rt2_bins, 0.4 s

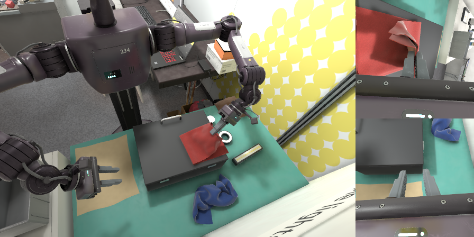R 506 -142 251, 5 70 -71, 100 -8 0, 30. L 485 272 218, 15 -76 -64, -5 -65 76, 3. Base. Camera 743 -65 848, -50 30 -82, 44 90 6

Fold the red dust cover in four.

0 128 128 128 128 128 128 185 131 149 111 96 131 127 255 128 128 128
